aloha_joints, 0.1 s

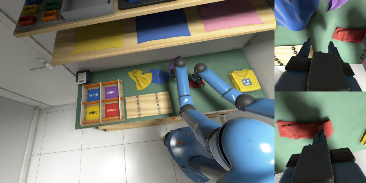R joints -30 30 62 -14 -97 18, 553 -6 54, 5 -25 -97, 17 -95 26, 5. L joints -3 23 82 0 -105 -11, 572 189 97, 0 0 -100, -24 -97 0, 60. Torso joints 706. Base. Camera 112 444 1044, 39 6 -92, -11 -99 -11
[-0.053, 0.406, 1.433, 0.001, -1.840, -0.190, 0.64, -0.522, 0.527, 1.081, -0.246, -1.693, 0.321, 0.05, 0.706, 0.000, 0.000, 0.000]

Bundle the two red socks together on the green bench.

[-0.053, 0.406, 1.432, 0.001, -1.840, -0.190, 0.64, -0.545, 0.561, 0.984, -0.254, -1.656, 0.400, 0.00, 0.706, 0.000, 0.000, 0.000]
